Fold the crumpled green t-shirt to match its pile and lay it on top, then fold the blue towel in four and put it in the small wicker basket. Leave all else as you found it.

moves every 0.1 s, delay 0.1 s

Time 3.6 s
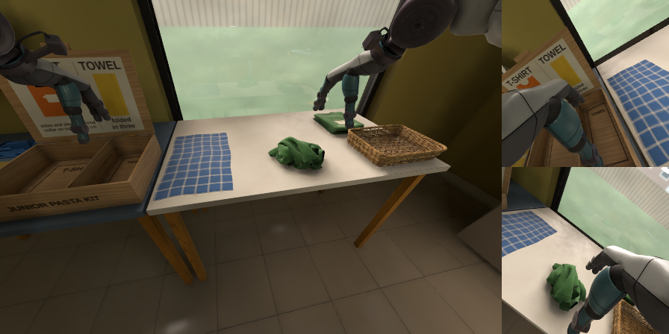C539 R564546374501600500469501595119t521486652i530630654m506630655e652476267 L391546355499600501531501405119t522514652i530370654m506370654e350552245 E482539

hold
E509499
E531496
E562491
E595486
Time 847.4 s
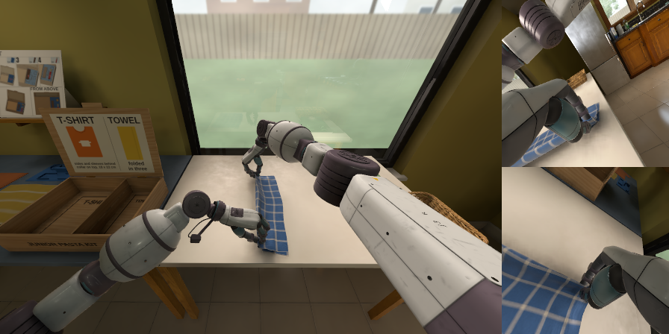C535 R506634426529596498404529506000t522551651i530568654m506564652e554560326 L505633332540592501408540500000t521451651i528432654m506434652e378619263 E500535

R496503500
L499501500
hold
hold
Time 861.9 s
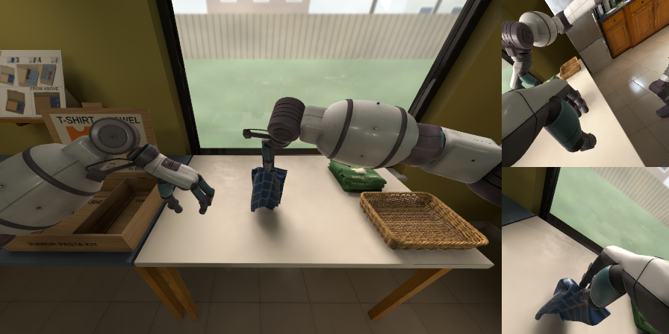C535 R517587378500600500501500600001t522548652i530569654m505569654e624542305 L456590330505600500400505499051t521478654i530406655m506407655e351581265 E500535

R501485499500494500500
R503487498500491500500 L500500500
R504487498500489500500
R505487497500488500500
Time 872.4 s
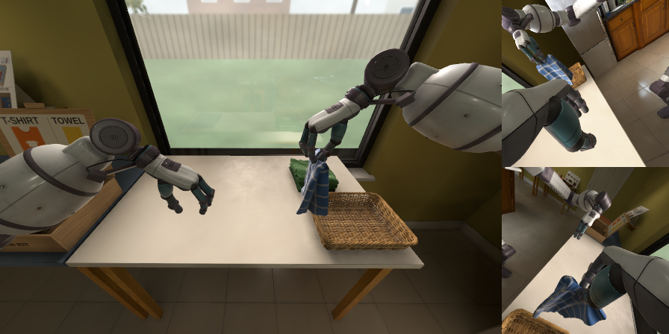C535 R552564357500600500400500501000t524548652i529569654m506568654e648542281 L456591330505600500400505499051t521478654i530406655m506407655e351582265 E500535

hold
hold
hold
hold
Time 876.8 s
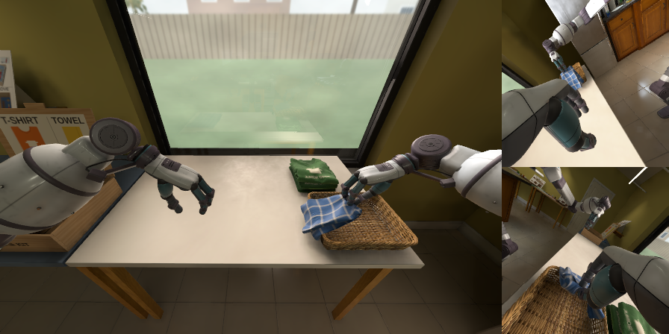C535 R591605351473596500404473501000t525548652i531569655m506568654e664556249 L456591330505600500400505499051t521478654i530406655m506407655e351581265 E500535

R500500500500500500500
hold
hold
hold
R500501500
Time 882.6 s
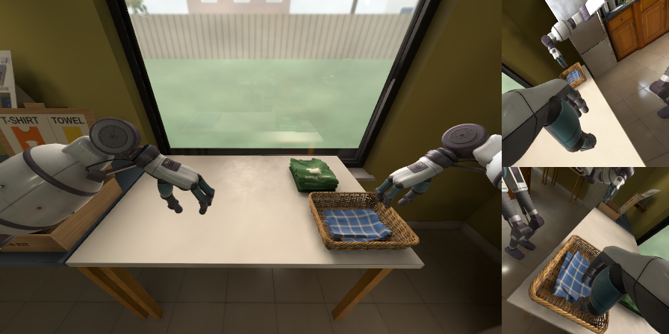C535 R629608351505600500400505501034t521530654i530585654m506585654e666552246 L456591330505600501400505499051t521478654i530406655m506407655e351582265 E500535

hold
Ri500501500m500501500
R497499500500503500500t500496499i500505500m500505500e501495498
R495498500500506500500t500492499i500508500m500508500
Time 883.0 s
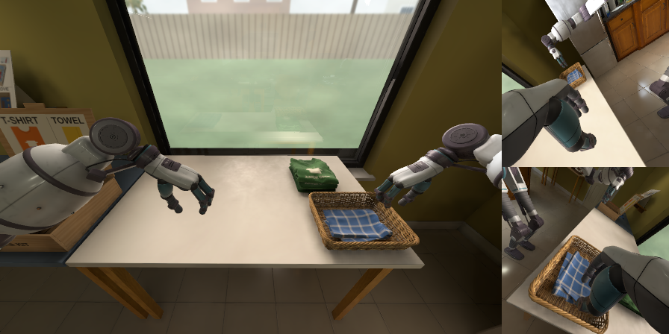C535 R629608351505600500400505502035t521530654i530585654m506585654e666551245 L456591330505600500400505499051t521478654i530406655m506407655e351581265 E500535

R492497500500508501500t500489499i500510500m500511500
R490498499500511501500t500489500i500511500m500511500
R489497499500512501500t500489500i500511500m500511500
R489497498501512501500t500489500i500511500m500511500
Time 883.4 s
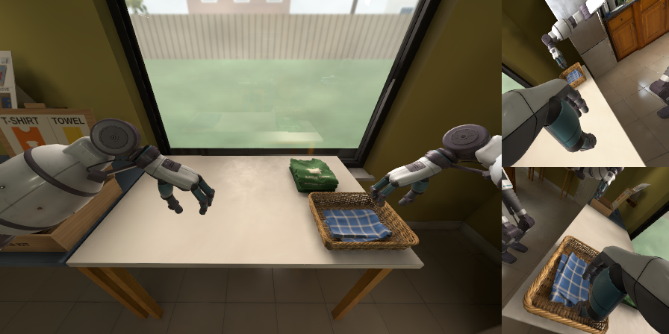C535 R626607351505600499401505513056t521520653i530596654m506596654e667550243 L456591330505600500400505499051t521478654i530406655m506407655e351582265 E500535

R489497499501512501500t501488500i500511500m500511500
R489498499500512501500t501488500i500511500m500511500
R489498499500512501500t500488500i500511500m500511500
R489499499501512501500t500488500i500511500m500511500
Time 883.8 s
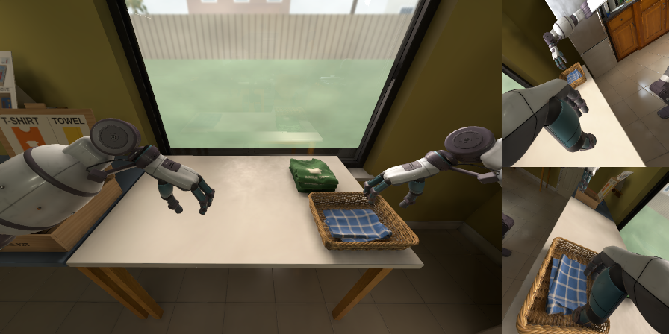C535 R620606350504600498406504533087t521504653i530612655m506612654e669548237 L456591330505600500400505499051t521478654i530406655m506407655e351582265 E500535

R489499499501512501500t500490500i500511500m500512500
R489499499501512501500t500490500m500511500
R489499499501512501500t500491499i500505500m500510500
R489500499500512501500i500505499
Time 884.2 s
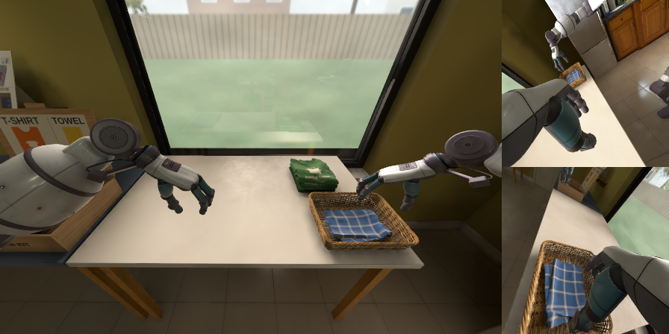C535 R616606350503600499413503548112t521492653i530624655m505624655e670547234 L456591330505600500400505499051t521478654i530406655m506407655e351582265 E500535

R489500499500512501500i500505499
R489500499501512501500
R488500499501512501500
R488500499500512501500
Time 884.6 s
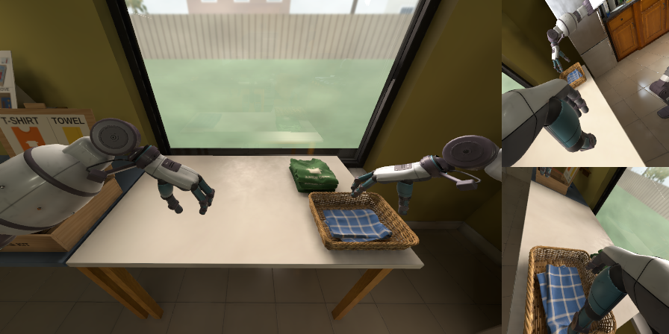C535 R611606350502600499425502566119t521486652i530630653m505630655e671546230 L456591330505600500400505499051t521478654i530406655m506407655e351582265 E500535

R488501499500512500500
R487502499501512500500
R487503498501512501500
R487503498501511501500
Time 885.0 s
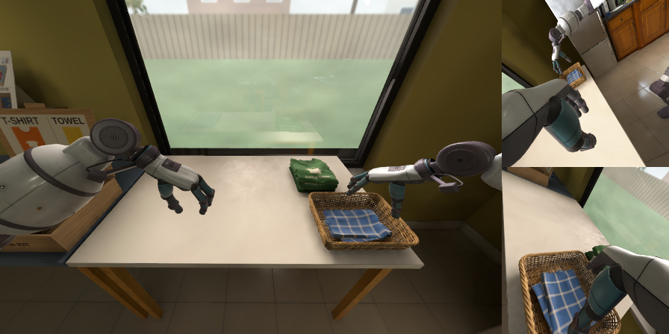C535 R605606349501600499438501578119t521486652i530630653m505630655e671545229 L456591330505600500400505499051t521478654i530406655m506407655e351582265 E500535

R487503499500511500500
R487503499500512500500
R487504499500512500500
R488505499500512500500
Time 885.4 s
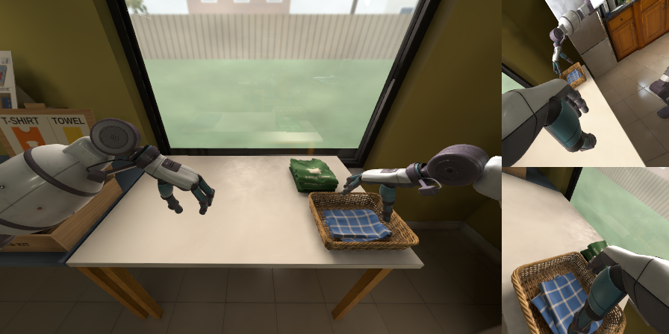C535 R599608349501600499453501588119t521486652i530630653m505630655e671546229 L456591330505600500400505499051t521478654i530406655m506407655e351582265 E500535

R488505499501512500500
R488505499501512500500
R489505499500512500500
R490505499500512500500e498502508
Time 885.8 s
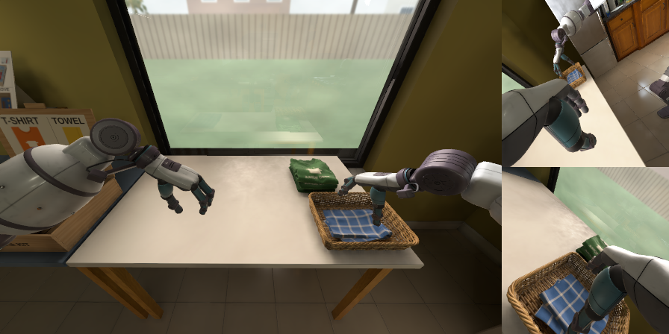C535 R594610348500600500470501595119t521486652i530630653m505630655e670548232 L456591330505600500400505499051t521478654i530406655m506407655e351582265 E500535

R492506500500512500500e499501507
R492506500500512500500
R493507499500510500500
R494507499500508500500
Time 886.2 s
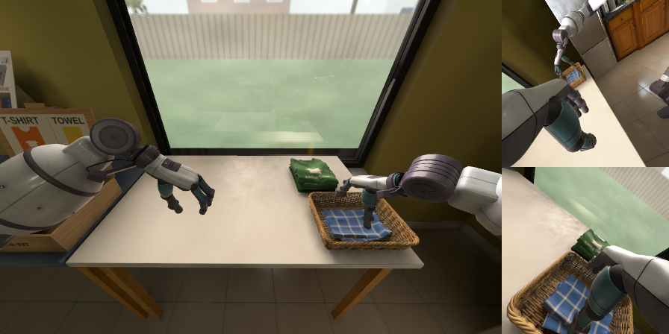C535 R591612348500600499488501599119t521486652i530630653m505630655e669549235 L456591330505600500400505499051t521478654i530406655m506407655e351582265 E500535

R495508499500506500500
R496510499500505500500
R496512499500504500500
R497513500500503500500
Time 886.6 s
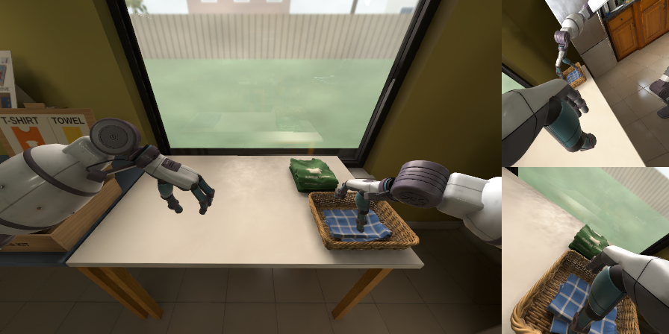C535 R589616348500600500497500600119t521486652i530630653m505630655e669551237 L456591330505600500400505499051t521478654i530406655m506407655e351582265 E500535

R498511500500503500500
R499508500
R499504500500501500500
hold
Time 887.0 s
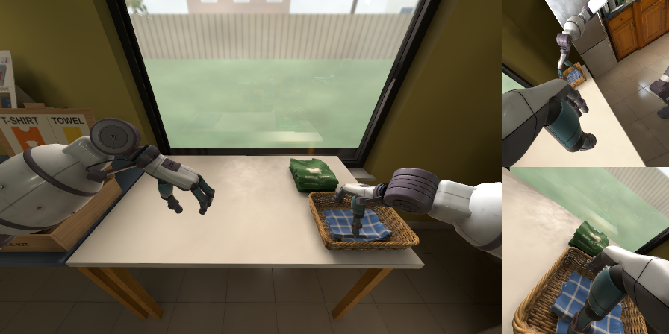C535 R588620348500600500501500600119t521486652i530630653m505630655e668553238 L456591330505600500400505499051t521478654i530406655m506407655e351582265 E500535

hold
hold
R499501501499500499500t500508502i500497501m500496500
R498501503498500498500t500512501i500493501m500493500
R497501506497500497500t500514501i500490501m500490500
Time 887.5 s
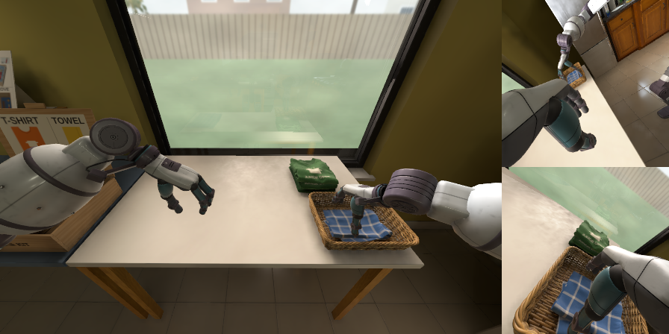C535 R588620348500600499501501600119t521487652i530630654m505630655e668553239 L456591330505600500400505499051t521478654i530406655m506407655e351582265 E500535

R496502508495500496500t500512500i500490500m500489500
R496503509495499496500t500504500i500490500m500489500
R496503508495499496500t500504500i500496500m500495500
R497504506495500496500i500495500m500495500
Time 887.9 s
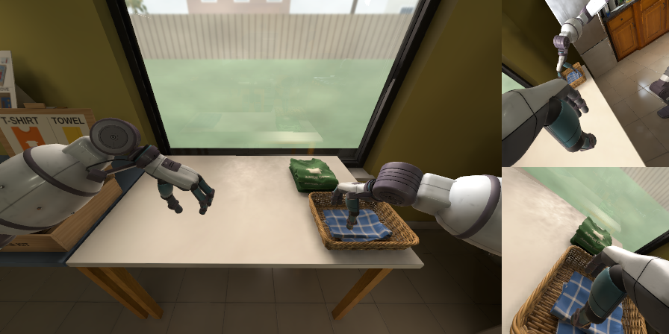C535 R586621351506600492501508600092t521503653i530615655m506615655e665556248 L456591330505600500400505499051t521478654i530406655m506407655e351582265 E500535

R496504505495500495500t500504500i500499500m501500500
R496505505495499495500t500509501i500495501m500498500
R497505505496499496500t500499500i500499500m500498500
R497506504496500497500t500503500i500498500
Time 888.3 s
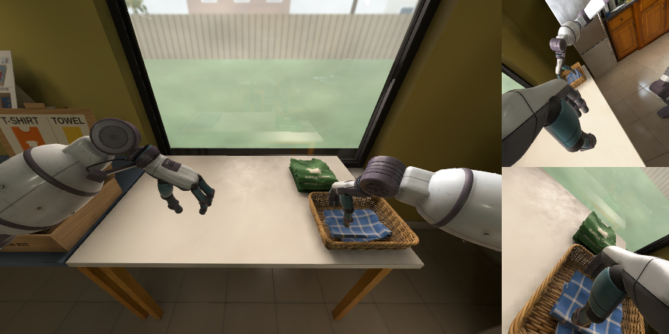C535 R585623353512598485501515599086t521507653i530612655m506613655e662558254 L456591330505600501400505499051t521478654i530406655m506407655e351582265 E500535

R498507503497500497500t500496499i500500499
R498510502
R500513501i500501500e498501503
R500514500
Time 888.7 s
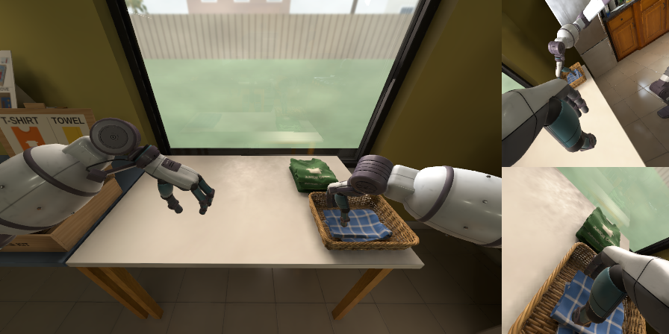C535 R584627354515597481501519598085t521506653i530611654m506611655e660560259 L456591330505600500400505499051t521478654i530406655m506407655e351582265 E500535

R499512501500500500500
R499511500
R500508500
R500506500
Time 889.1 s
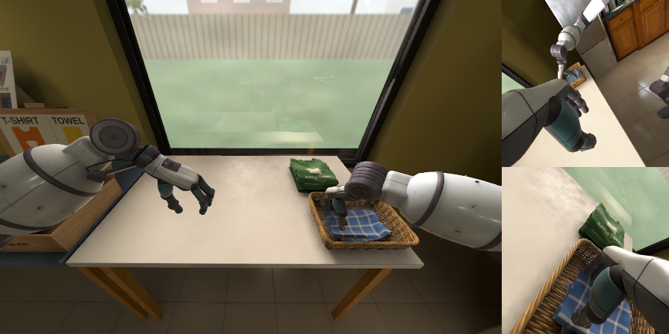C535 R584632354516597481501519598086t521505653i530612655m506611655e659561259 L456591330505600500400505499051t521478654i530406655m506407655e351582265 E500535

R500505500
hold
R500503500
R500504500
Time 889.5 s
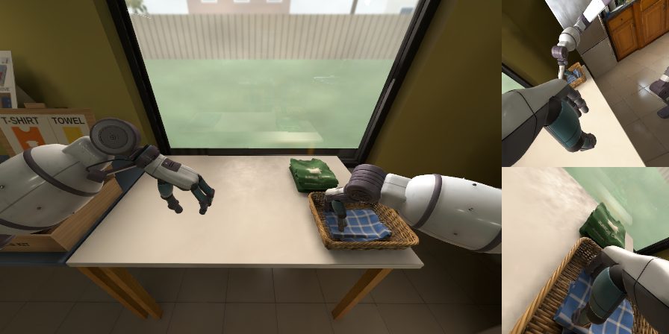C535 R584633355515597482501518598086t521505653i530611655m506611655e659562259 L456591330505600501400505499051t521478654i530406655m506407655e351582265 E500535

hold
R500503499
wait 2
R500502499i501501500
R500501499
R500501499
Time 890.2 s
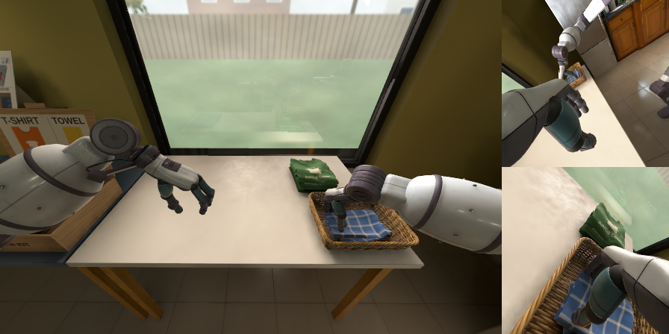C535 R584633354515597482501518598086t521505653i530611655m506611655e659562259 L456591330505600500400505499051t521478654i530406655m506407655e351582265 E500535

R500501498
R499501497
R499501497
R499501496
R500501495
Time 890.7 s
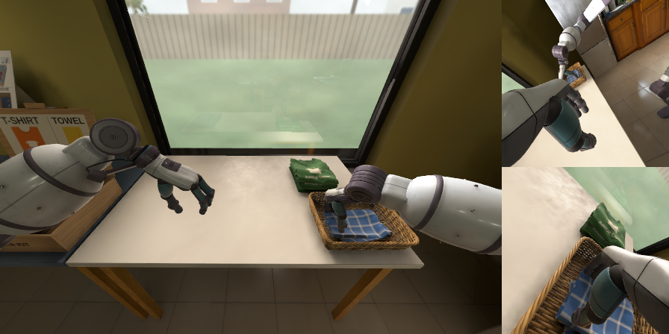C535 R584633353515597482501518598086t521505653i530612655m506611655e659562258 L456591330505600500400505499051t521478654i530406655m506407655e351582265 E500535

R499501494
R499501493
R499501493i501499500
R499501493i501498500
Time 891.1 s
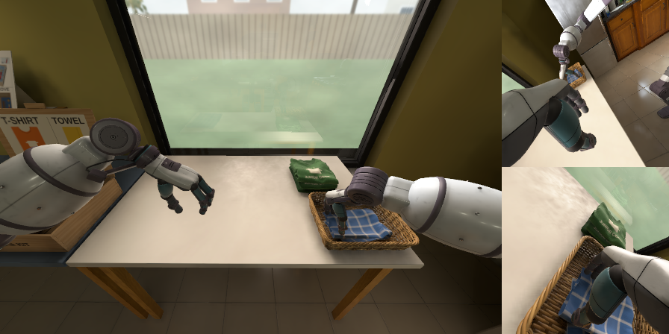C535 R583633351515597482501518598086t521505653i530612655m506611655e660562257 L456591330505600500400505499051t521478654i530406655m506407655e351582265 E500535

R500501495
R500501498i500498500
hold
hold
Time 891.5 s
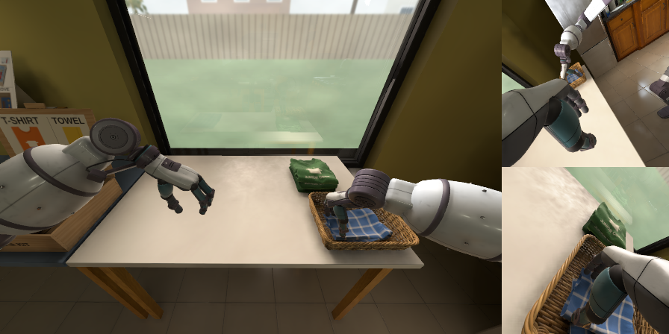C535 R583633349515597482501518598086t521505653i530611654m506611655e660562256 L456591330505600500400505499051t521478654i530406655m506407655e351582265 E500535

R500501498
R499501495i499499500
R499500494
R499500494
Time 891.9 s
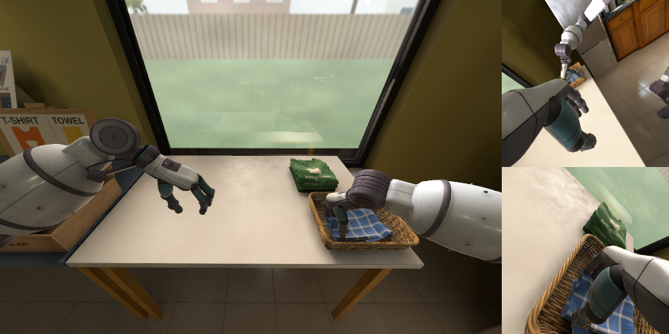C535 R583633348515597482501518598085t521505653i530611654m506611655e661562255 L456591330505600500400505499051t521478654i530406655m506407655e351582265 E500535

R499500495
R499500495
R499500494
R499500495
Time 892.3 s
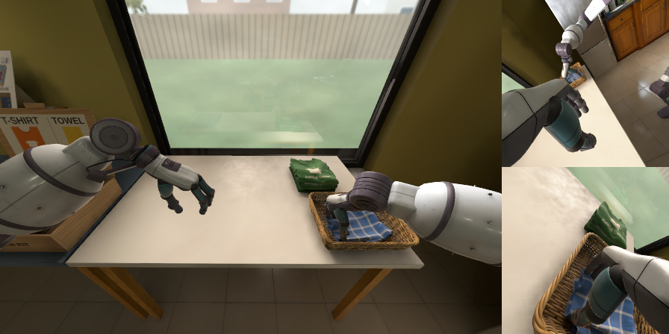C535 R582633345516597481501519598085t521505653i529611654m506611655e661561254 L456591330505600500400505499051t521478654i530406655m506407655e351582265 E500535

R499500497
hold
Ri500501500
R500500500
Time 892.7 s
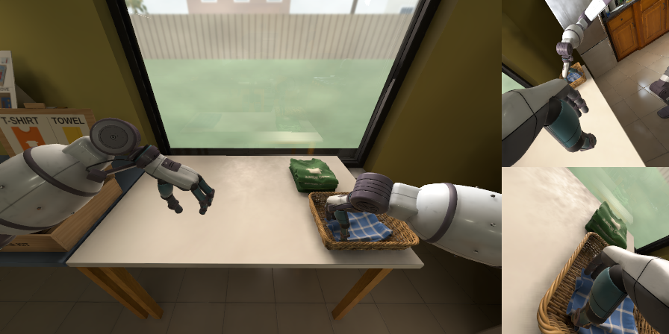C535 R582633344516597481501519598085t521505653i529611654m506611655e661561254 L456591330505600500400505499051t521478654i530406655m506407655e351582265 E500535

hold
R500498500
R500495500
R500490500
R501486500
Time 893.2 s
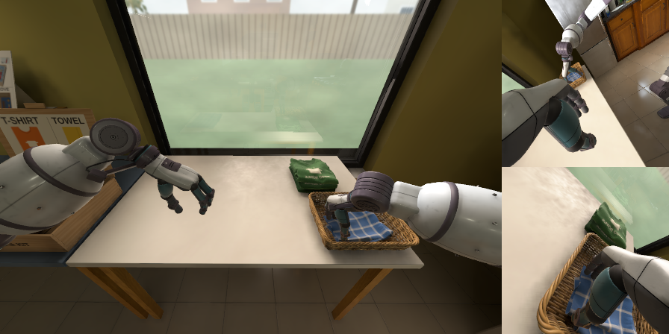C535 R582632344515597481501519598086t521505653i529611654m506611655e661561254 L456591330505600500400505499051t521478654i530406655m506407655e351582265 E500535

R501483501
R502481501501500501500e502491498
R503479500503500503500e505487492
R506476500504501504500
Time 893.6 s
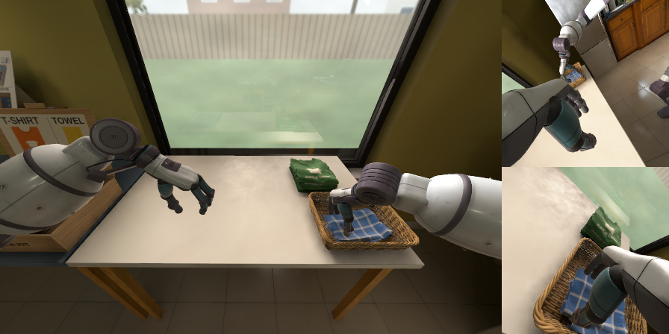C535 R583624345514597482501518598086t521505653i529611654m506611655e662558253 L456591330505600500400505499051t521478654i530406655m506407655e351582265 E500535

R509474500504501504500
R512471501505500504500
R514469501505500504500
R514469501505501505500
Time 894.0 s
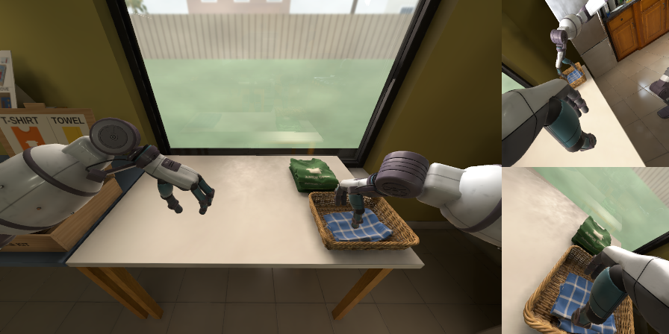C535 R586612345509599489501511599086t521505653i529611654m506611655e666553246 L456591330505600500400505499051t521478654i530406655m506407655e351582265 E500535

R513473501504501504500
R510480501503500502500
R505490501501500501500
R502497501
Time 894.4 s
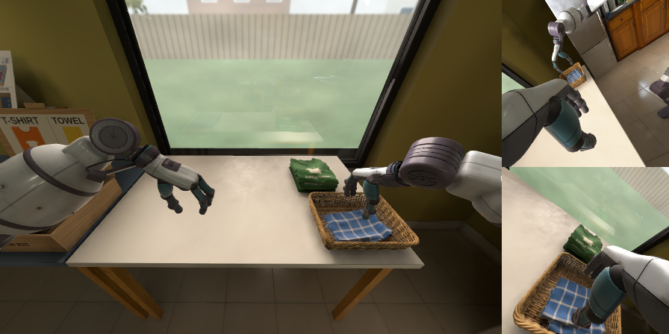C535 R591602346504600495501505600086t521505653i529611654m506611655e669548238 L456591330505600501400505499051t521478654i530406655m506407655e351582265 E500535

hold
hold
R495507500501499501500
R489514500501497501500
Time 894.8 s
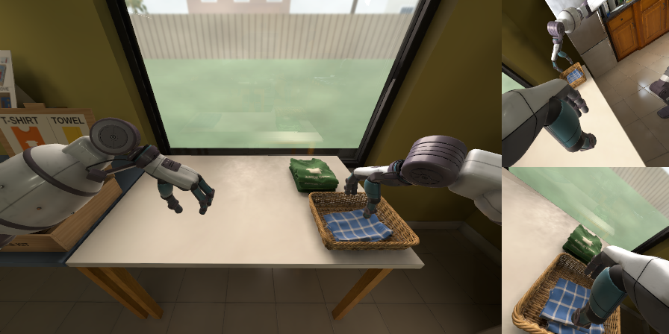C535 R591602346503600495501505600086t521505653i529611654m506611655e669548238 L456591330505600500400505499051t521478654i530406655m506407655e351582265 E500535

R484521500501495501500
R482525500502494502500
R484526500503494502500
R486525500502495502500
